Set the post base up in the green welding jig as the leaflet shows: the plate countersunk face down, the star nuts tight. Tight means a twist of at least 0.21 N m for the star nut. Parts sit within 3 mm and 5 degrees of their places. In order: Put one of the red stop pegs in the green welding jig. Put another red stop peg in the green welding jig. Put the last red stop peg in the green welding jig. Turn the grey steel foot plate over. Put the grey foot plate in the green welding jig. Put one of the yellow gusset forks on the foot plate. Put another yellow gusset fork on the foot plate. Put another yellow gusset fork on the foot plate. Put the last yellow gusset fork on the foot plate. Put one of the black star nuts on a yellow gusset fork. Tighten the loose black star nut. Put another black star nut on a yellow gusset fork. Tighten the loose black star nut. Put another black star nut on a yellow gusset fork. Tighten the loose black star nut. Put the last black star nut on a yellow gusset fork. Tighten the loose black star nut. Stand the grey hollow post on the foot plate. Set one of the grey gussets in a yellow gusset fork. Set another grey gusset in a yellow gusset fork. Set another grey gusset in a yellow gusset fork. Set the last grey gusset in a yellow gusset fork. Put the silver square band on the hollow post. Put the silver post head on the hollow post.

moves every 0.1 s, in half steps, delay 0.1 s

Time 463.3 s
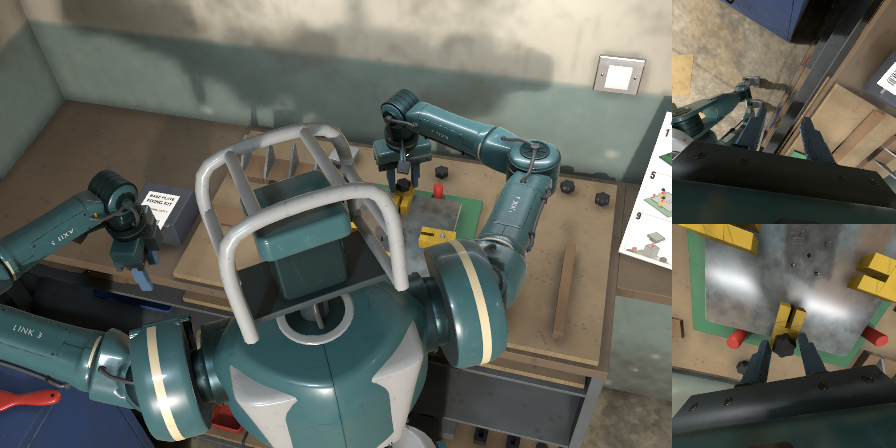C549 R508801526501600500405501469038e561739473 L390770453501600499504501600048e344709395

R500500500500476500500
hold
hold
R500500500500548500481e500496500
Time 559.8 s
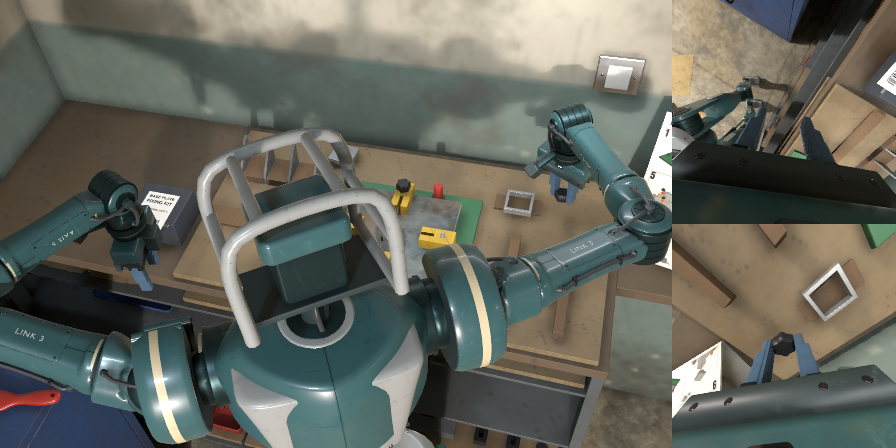C549 R590803514508600505432501574029e598739436 L390770453501600499504501600048e344710394

R393488465497438502500
R396488466500440503500
R396488466501440502500
R396488466501438502500
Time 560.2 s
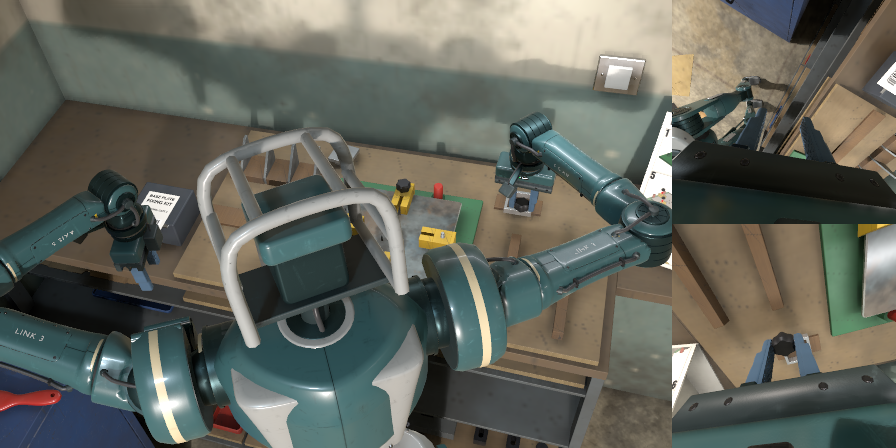C549 R565800506503600507405500531029e599739435 L390770453501600499504501600048e344710394

R396486466501438502500
R397486467503440500500e485504529
R400488468503442500500
R407488470501446502500
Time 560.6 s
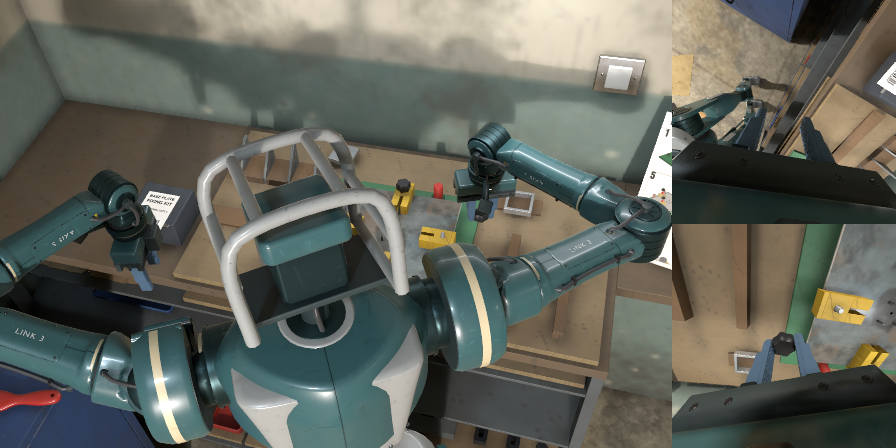C549 R545797499499600509400500491029e596740440 L390770453501600499504501600048e344710394

R426490476500456500500
R450494483500470500500
R473498491501484502500
hold
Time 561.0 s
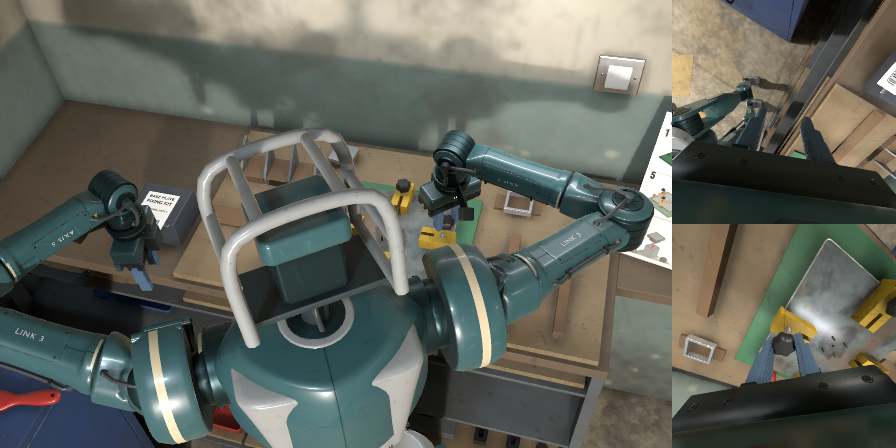C549 R526795493496599509411500454029e592742447 L390770453501600499504501600048e344710394

hold
hold
hold
R502504499
R503508498
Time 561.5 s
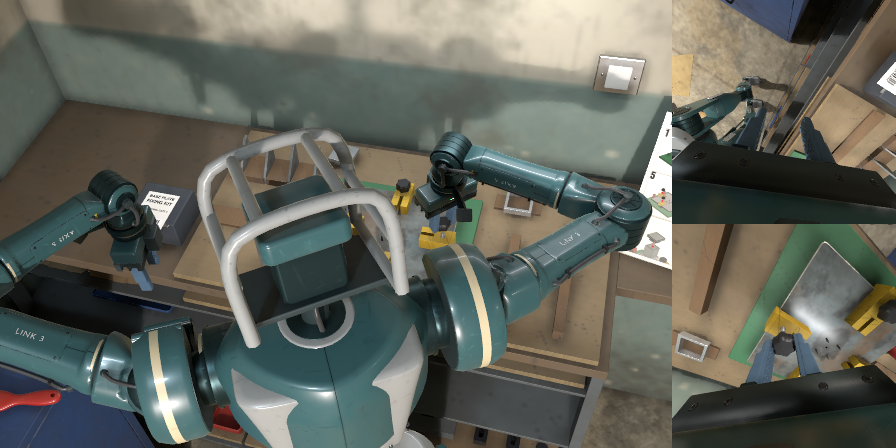C549 R525795493495599509412500452029e592743447 L390770453501600499504501600048e344710394

R502510499
R500512500
R500512500
R500512500
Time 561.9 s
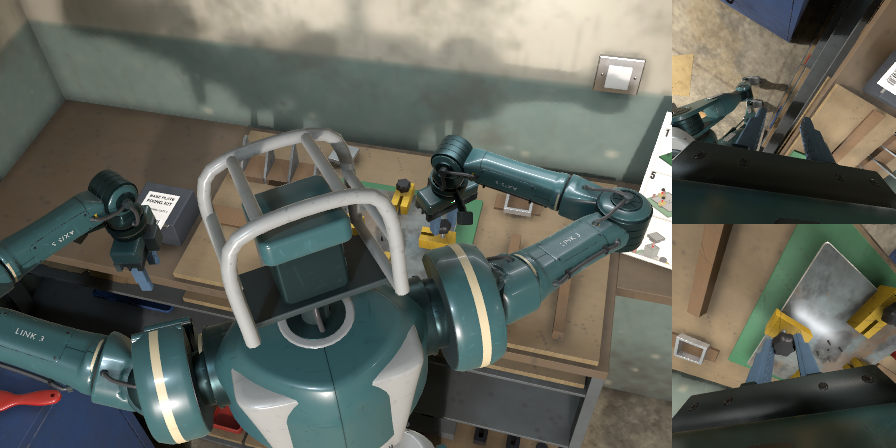C549 R526797492495599509412500452029e592743446 L390770453501600499504501600048e344710394

R500510500
R500510500
R500512500
R500510500
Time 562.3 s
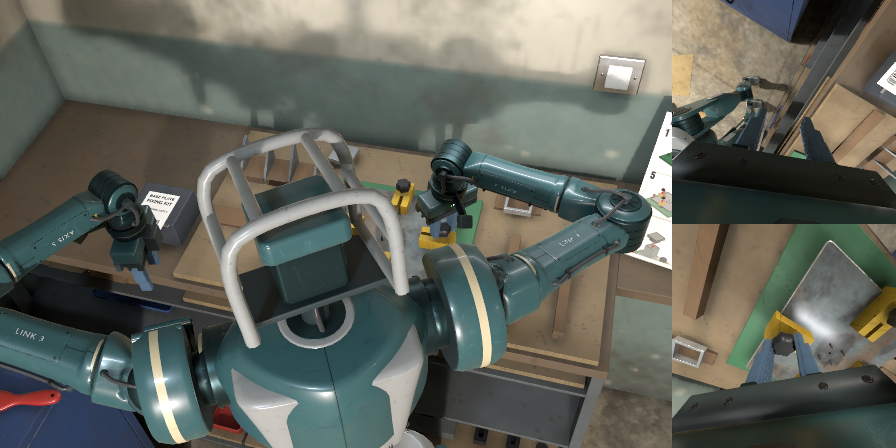C549 R526799492495599509412500452029e592744446 L390770453501600499504501600048e344710394

R500500500
hold
hold
hold
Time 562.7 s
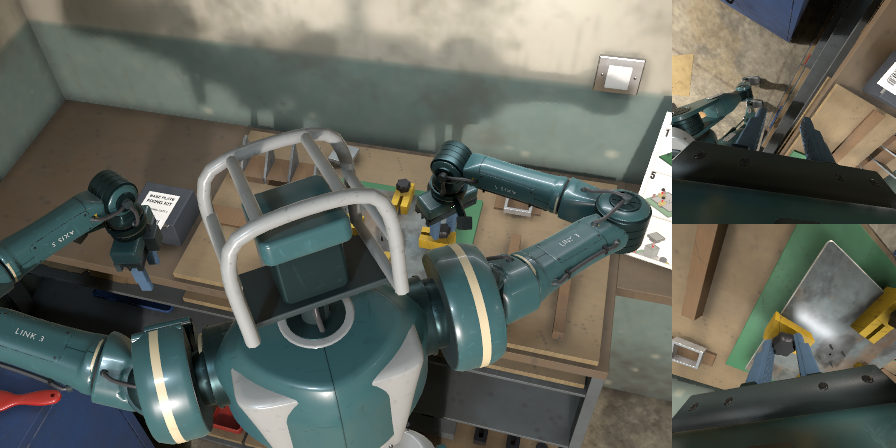C549 R526800492495599509412500452029e592744446 L390770453501600499504501600048e344710394

hold
hold
R501500502500544500500
R503500500502590499500
R503500500502608499500
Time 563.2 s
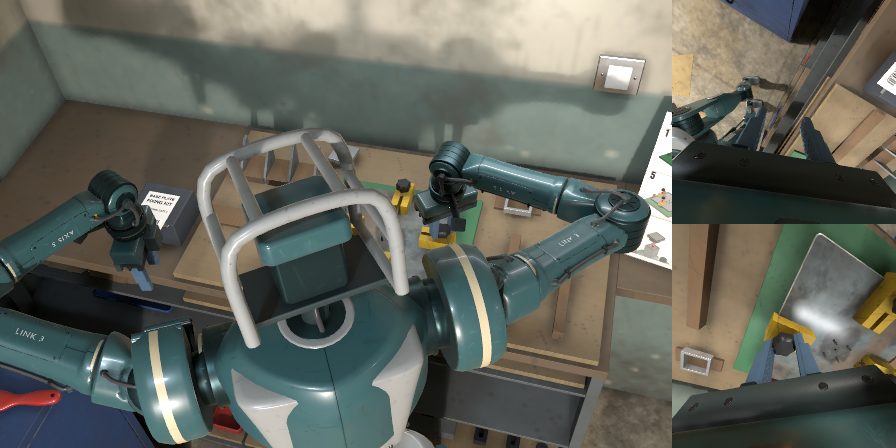C549 R526800492497599510404500473029e592744447 L390770453501600499504501600048e344710394

R503500500500608500500
R503500500500606500500
R503500500500608500500
R503500500500610500500
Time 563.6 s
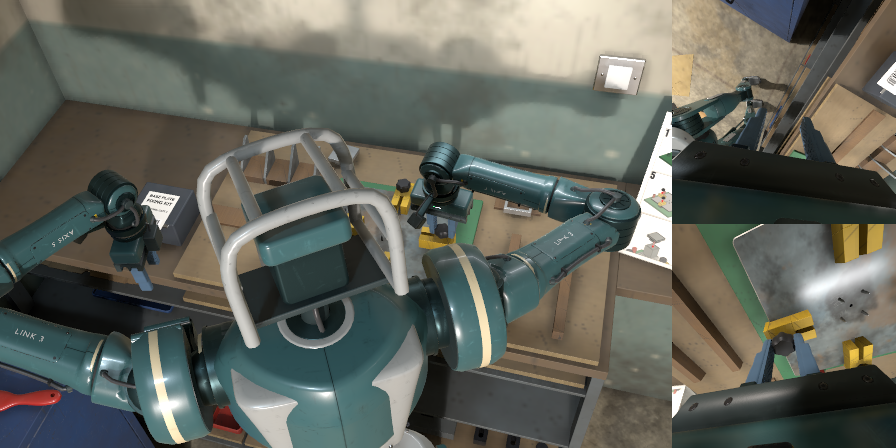C549 R526800492506599510413500550029e589746450 L390770453501600499504501600048e344710394

R502500499502608499500
R502500499502608499500
R502500499501610502500e488502511
R502500499503608500500
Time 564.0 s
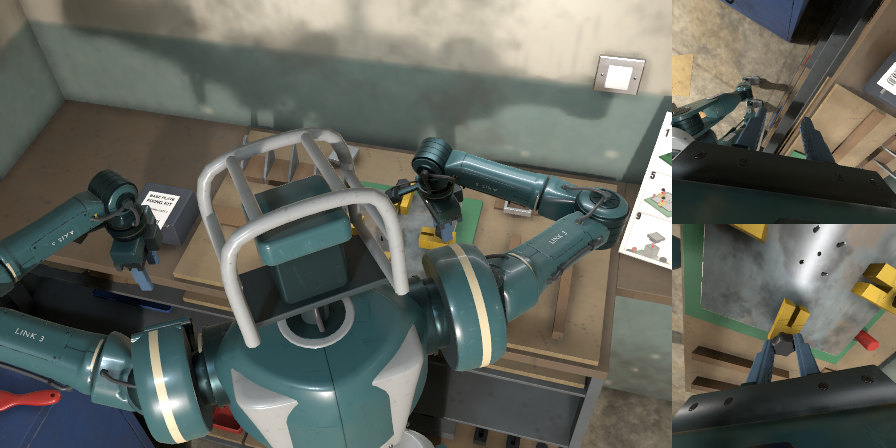C549 R526800492511599503477500597029e586749453 L390770453501600499504501600048e344710394

R502500499502608499500
R502500499503608500500
R502500499503608500500
R500500500502608499500
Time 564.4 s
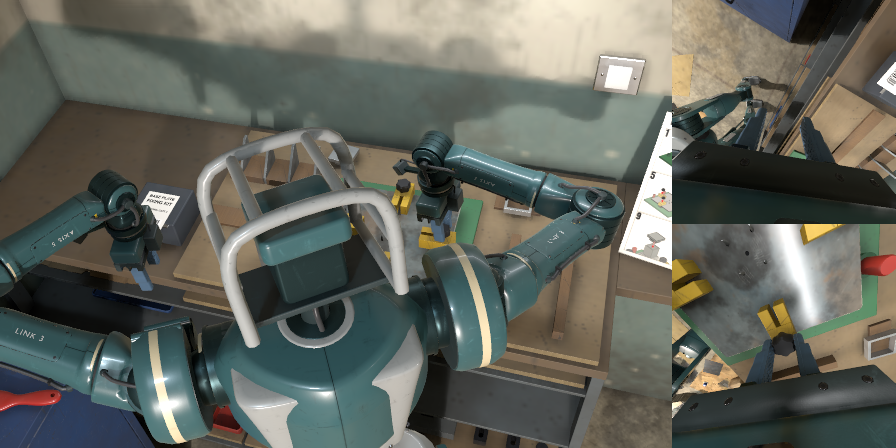C549 R526800492510599495545500589029e584750454 L390770453501600499504501600048e344710394

R500500500502608499500
R500500500502608499500
R500500500502608499500
R500500500502610499500
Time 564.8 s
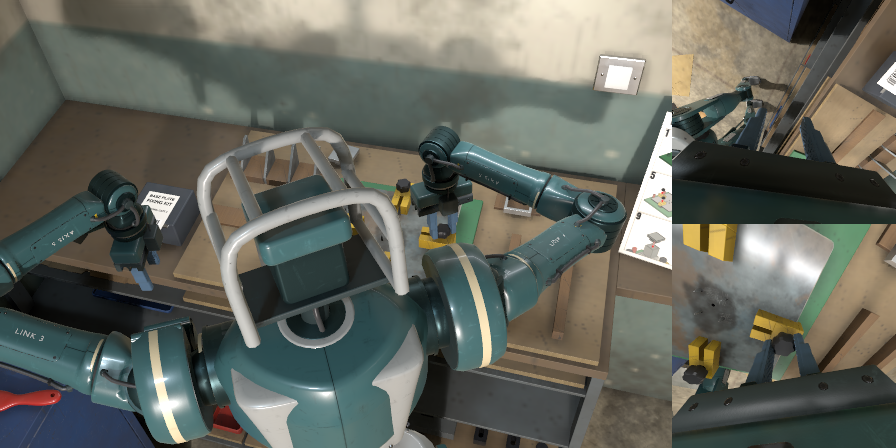C549 R526800492503599489598500520029e585751453 L390770453501600499504501600048e344710394

R500500500502608499500
R500500500502608499500
R500500500502608499500
R501500502502608499500e514492485
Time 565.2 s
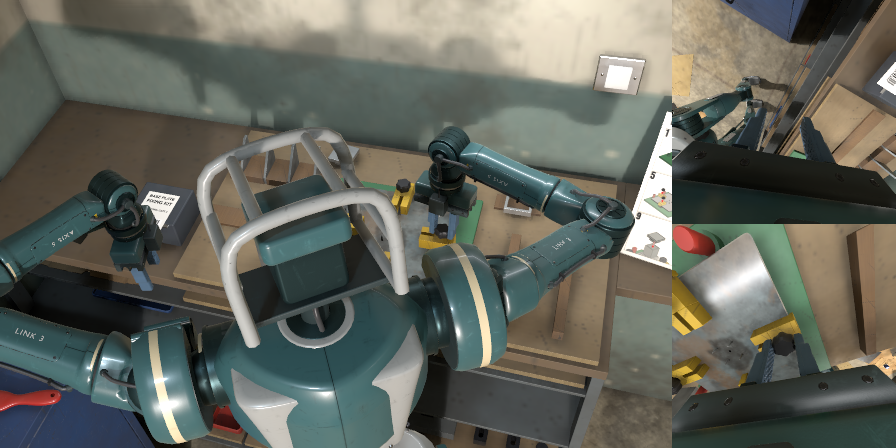C549 R526800492494599491582500443029e587752450 L390770453501600499504501600048e344710394

R501500502502608499500
R501502502502608499500
R501502502500602500500
R501502502500564500500
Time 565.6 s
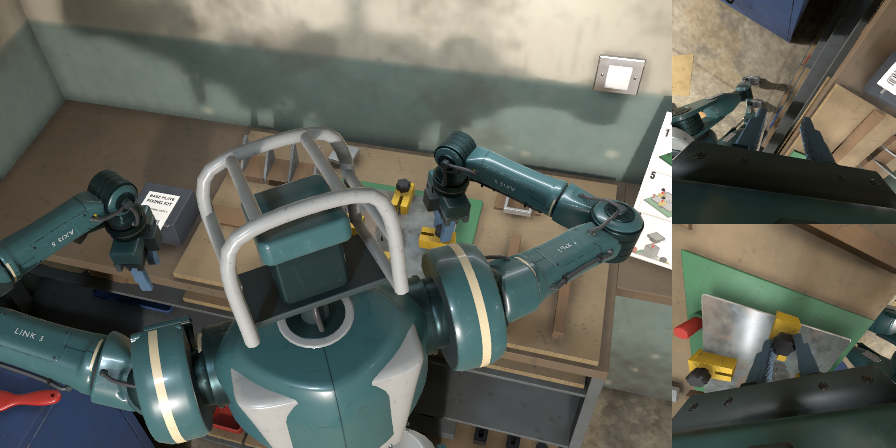C549 R525800492490600497525500403029e590751447 L390770453501600499504501600048e344710394

hold
hold
hold
R502502499500456497514
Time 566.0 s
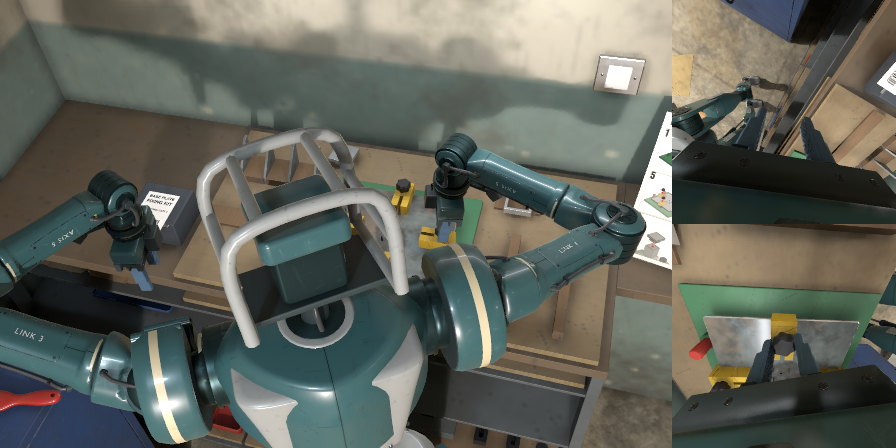C549 R525800492490599500497500400029e591750446 L390770453501600499504501600048e344710394

R502502499500412497509
R502502499500394497500
R500500500500394497500
R499498498502394499500
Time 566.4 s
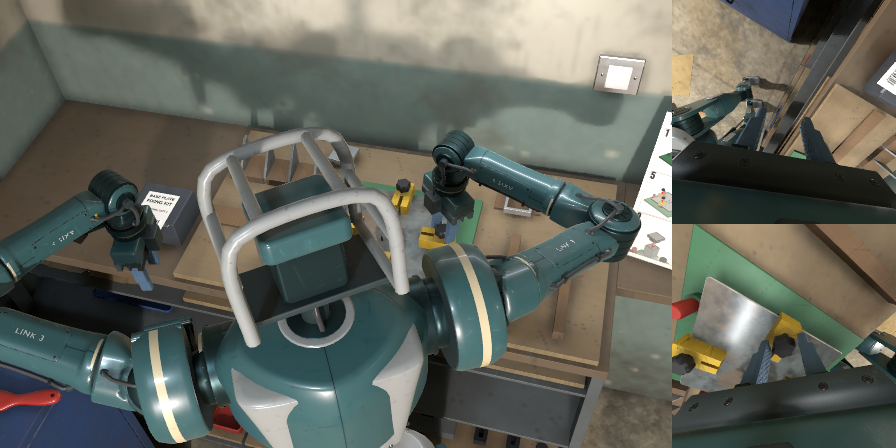C549 R526800492492600496547500412038e589751448 L390770453501600499504501600048e344710394

R500498500502394499500e492494513
R503500500502394499500
R501500502502394499500
R500500500502394499500
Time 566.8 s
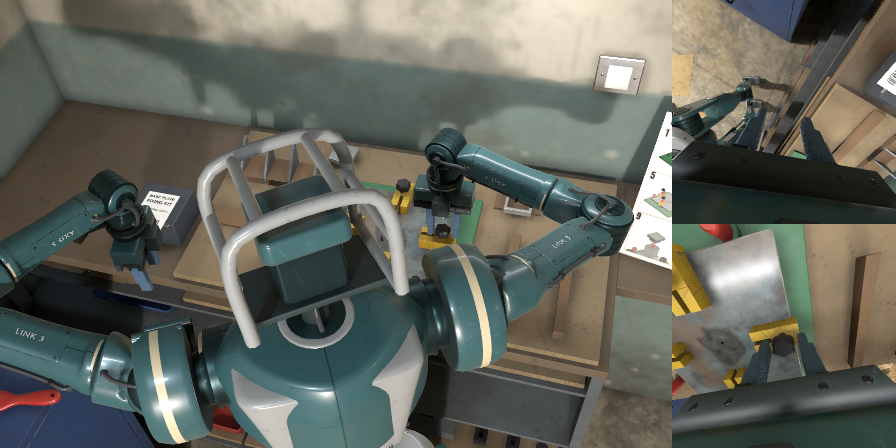C549 R526800492499600493598499480038e587751451 L390770453501600499504501600048e344710394

R500500500500394500500
R500500500500394500500
R501500502501394502500
R501500502501394502500
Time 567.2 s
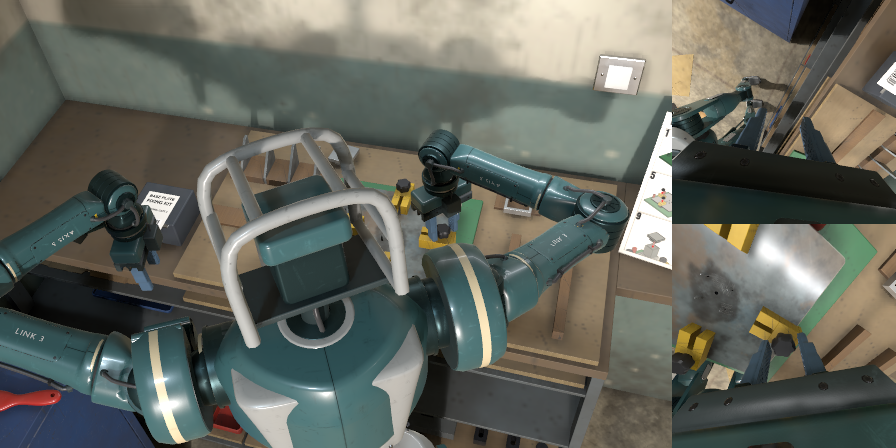C549 R526800492505600495583499556038e586751453 L390770453501600499504501600048e344710394

R500500500501394502500
R500500500501394502500
R500500500500394503500
R500500500498394501500
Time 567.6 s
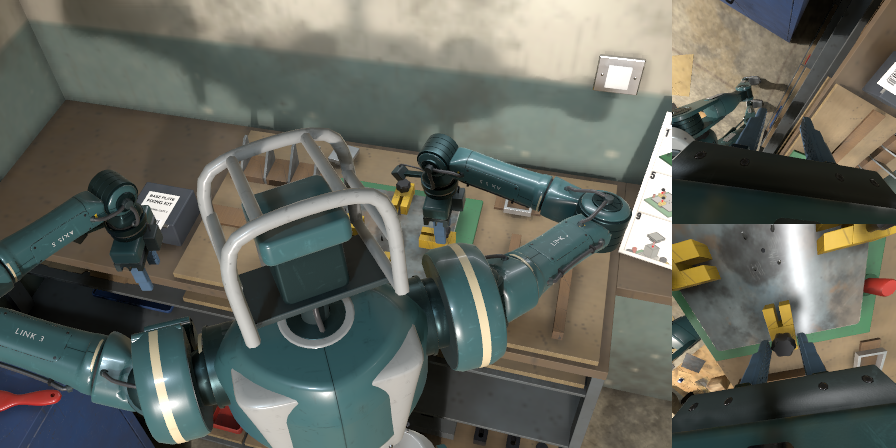C549 R526800492506600500519499598038e586750452 L390770453501600499504501600048e344710394

R500500500498394501500e505490496
R500500500498394501500
R500500500498392501500
R500500500497392502500
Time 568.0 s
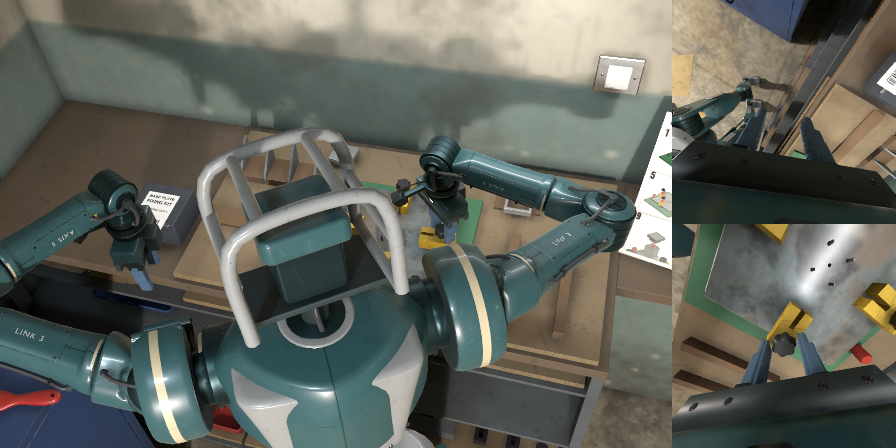C549 R526800492504600503443500582038e588748451 L390770453501600499504501600048e344710394

R498500501497394502500
R500500500497394500500
R500500500497394500500
R500500500497394500500
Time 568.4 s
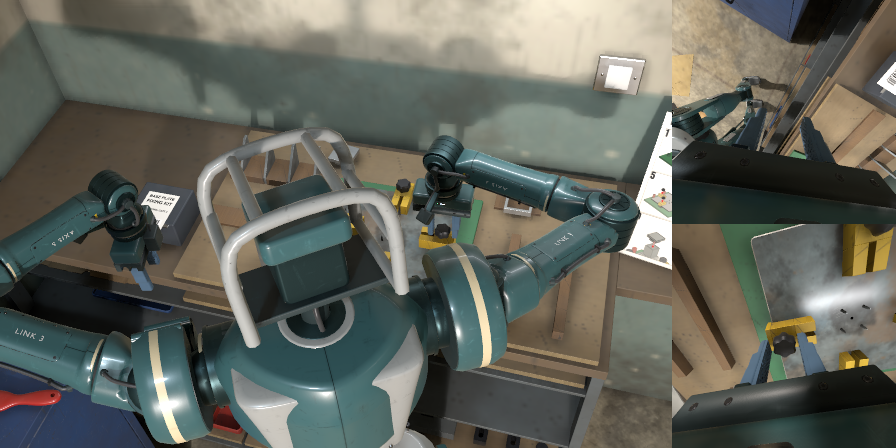C549 R526800492501600502402501517038e589747450 L390770453501600499504501600048e344710394

R500500500497394500500e501490502
R500500500497394500500
R500500500499400498500
R500500500499438498500
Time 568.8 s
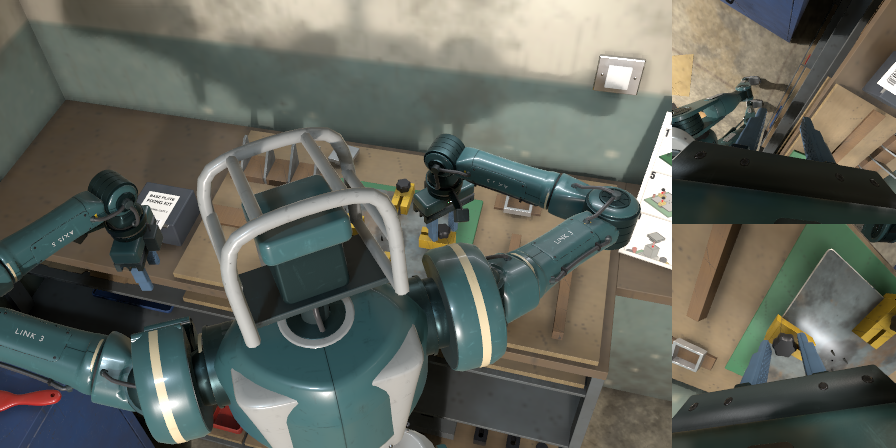C549 R526800492500600501413501451038e589746450 L390770453501600499504501600048e344710394

R500500500
R500500500500496500500
hold
hold
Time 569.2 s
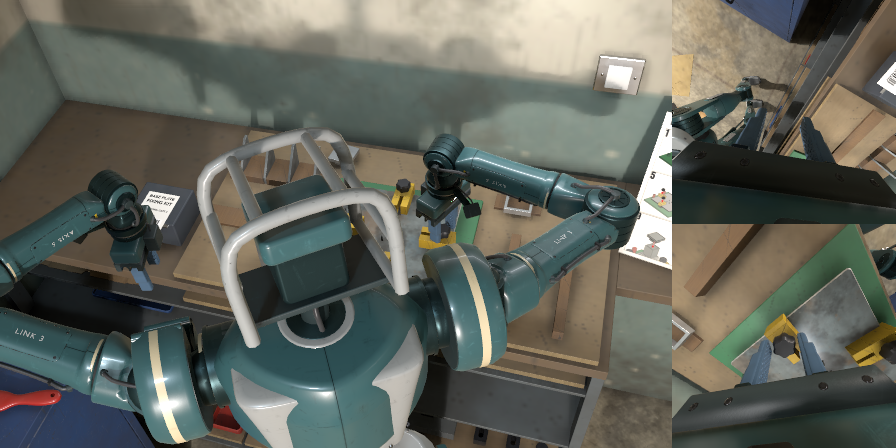C549 R526800492501600500430501428038e589746450 L390770453501600499504501600048e344710394

R500500500500548500482
R500500500500594500500
R500500500500610500500
R501500502502610499500
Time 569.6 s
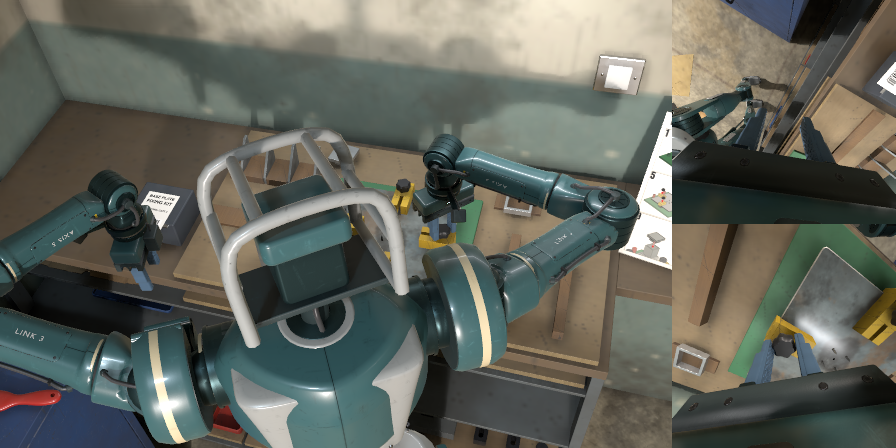C549 R526800492501600500407501465030e588746450 L390770453501600499504501600048e344710394

R501500502502612499500
R501500502503612500500
R501500502502610499500
R501500502500610500500e500500500
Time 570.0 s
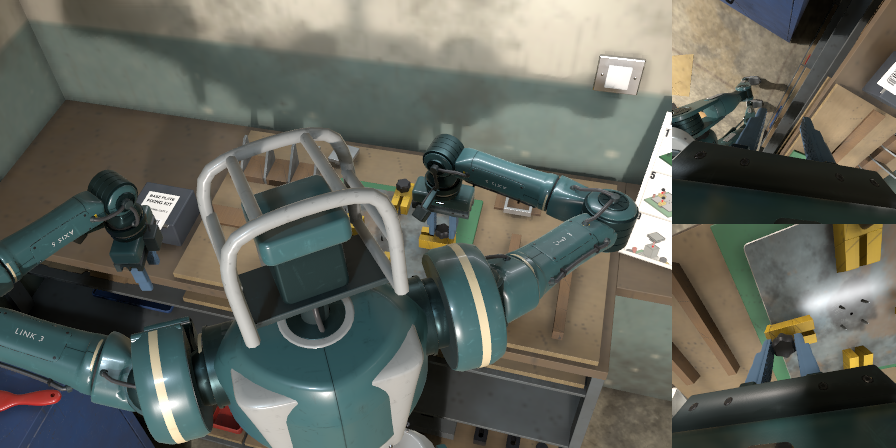C549 R526800492501600500410501545029e588747450 L390770453501600499504501600048e344710394

R501500502503612500500
R501500502502612499500
R503500500500612500500
R503500500503612500500
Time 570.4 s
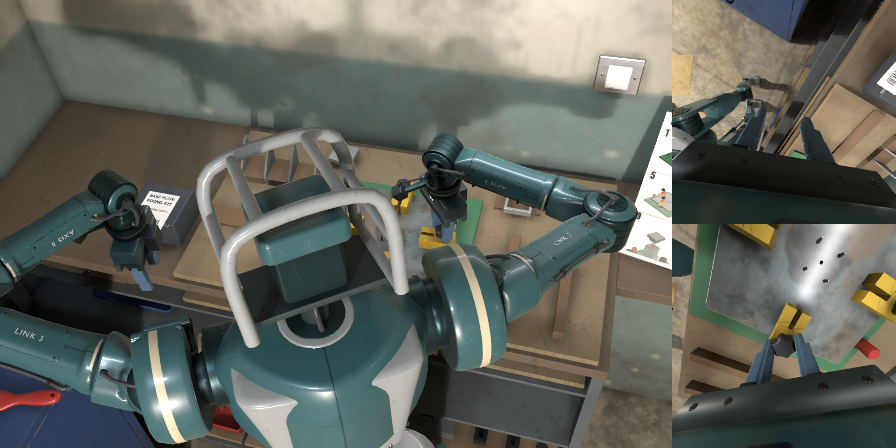C549 R526800492501600500472501596029e588748450 L390770453501600499504501600048e344710394

R503500500502610499500
R503500500502610499500
R503500500503612500500e502498499
R503500500502612499500
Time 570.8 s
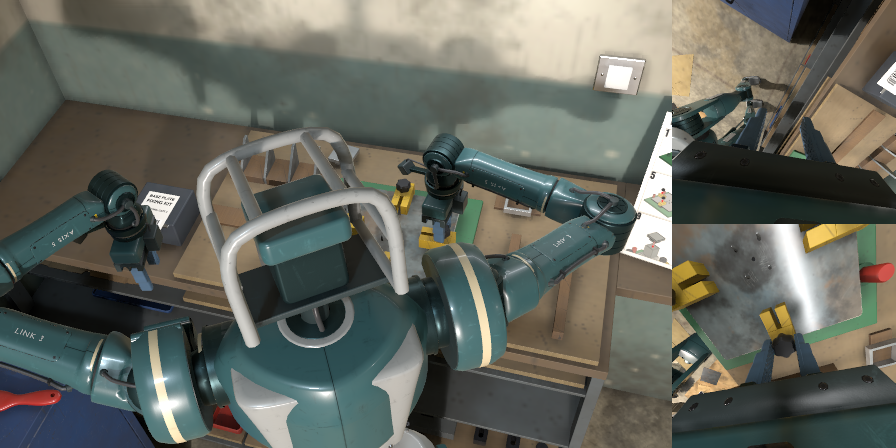C549 R526800492501600500552500586029e588749450 L390770453501600499504501600048e344710394

R502500499502610499500
R502500499502612499500
R502500499502612499500
R502500499502610499500
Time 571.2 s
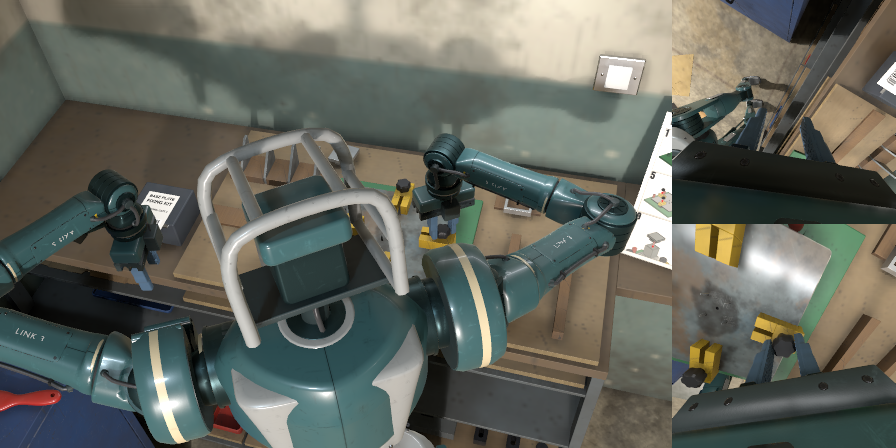C549 R526800492500600500595500530029e588750450 L390770453501600499504501600048e344710394

R502500499502612499500
R502500499502612499500
R502500499500612500500
R502500499500612500500e498500501
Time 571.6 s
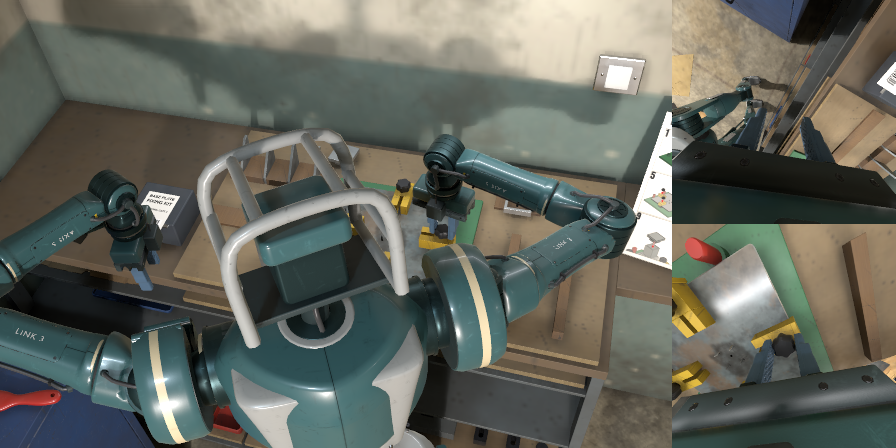C549 R526800492500600501581500441029e588751450 L390770453501600499504501600048e344710394

R500500500500610500500
R500500500500610500500
R500500500500612500500
R500500500500604500500
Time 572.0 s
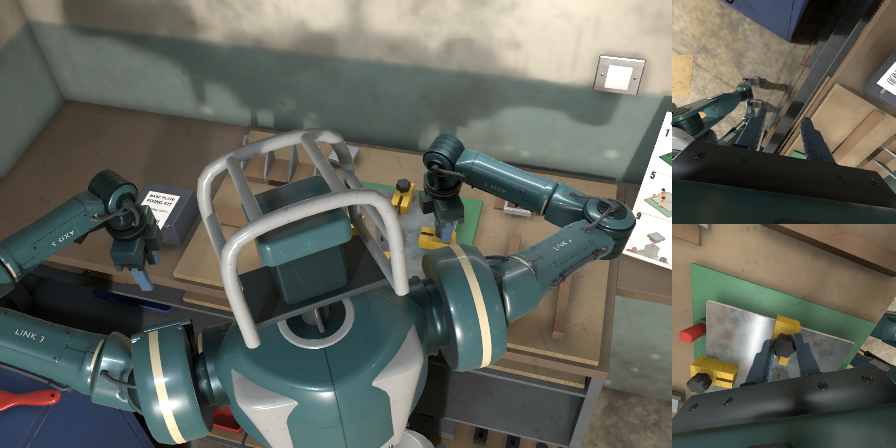C549 R526801492501600500512500401029e588752450 L390770453501600499504501600048e344710394

R500500500500566500500
hold
hold
hold
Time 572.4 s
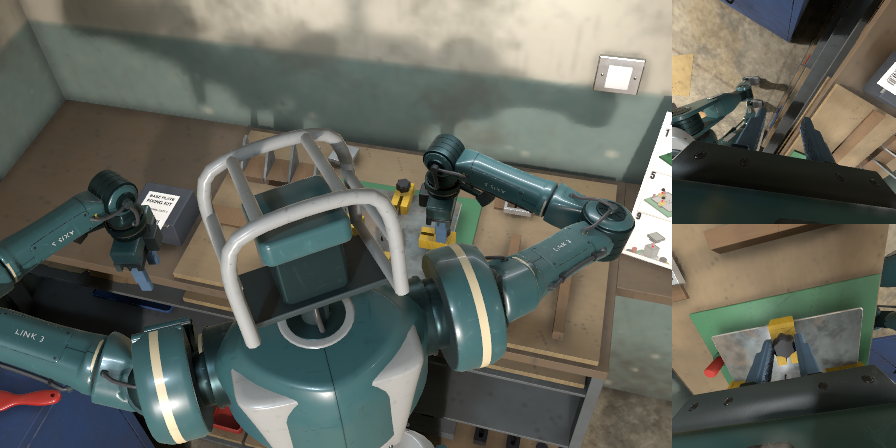C549 R526801492501600500473500404029e587753450 L390770453501600499504501600048e344710394

R500500500500454500515
R500500500500408500509
R500500500500392500500
R500500500500390500500
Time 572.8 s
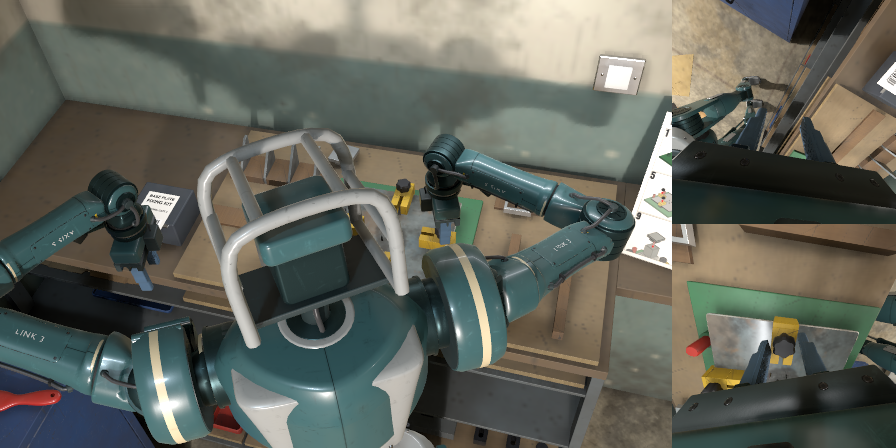C549 R526801492501600500516500401038e587752450 L390770453501600499504501600048e344710394

R500500500500388500500e503488500
R500500500500390500500
R500500500500390500500
R500500500500388500500
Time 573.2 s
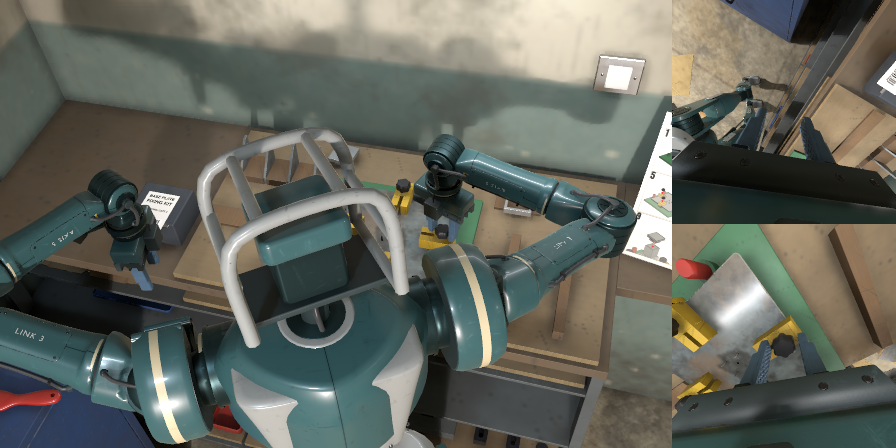C549 R526801492501600500583500444038e588750450 L390770453501600499504501600048e344710394

R500500500500388500500
R500500500500390500500
R500500500500390500500
R500500500500390500500
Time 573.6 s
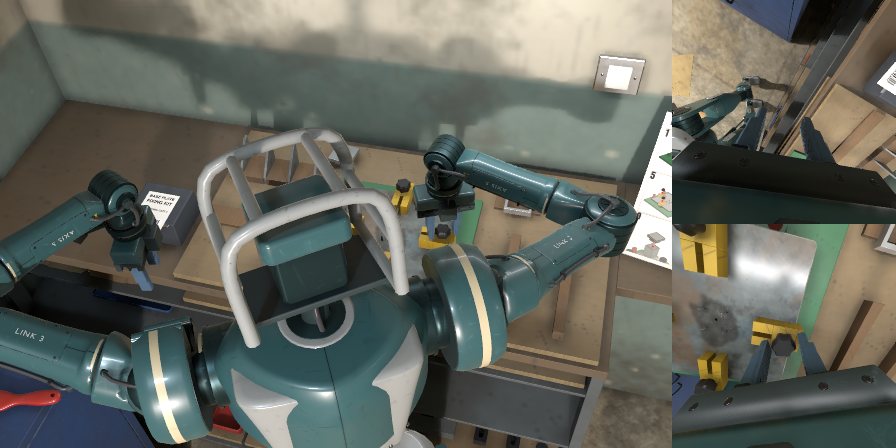C549 R526801492500600500597500523038e588750450 L390770453501600499504501600048e344710394

R500500500500388500500
R500500500500388500500
R500500500500390500500e503490500
R500500500500390500500
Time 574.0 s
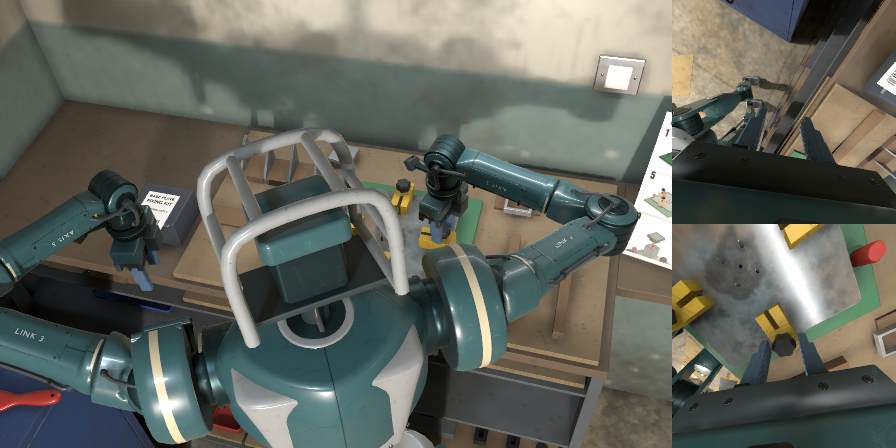C549 R526801492500600500549500587038e588749450 L390770453501600499504501600048e344710394

R500500500500388500500
R500500500500388500500
R500500500500390500500
R500500500499390498500
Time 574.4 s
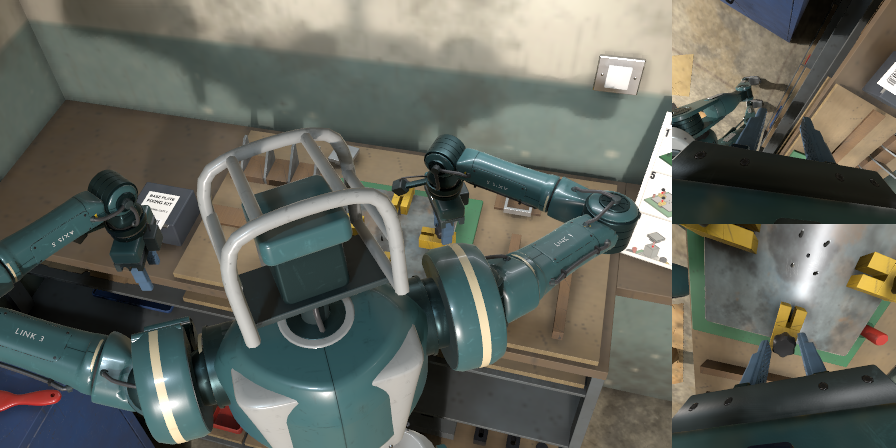C549 R526801492500600500469500595038e589748450 L390770453501600499504501600048e344710394

R500500500499388498500
R500500500500388500500
R500500500500390500500
R500500500500390500500
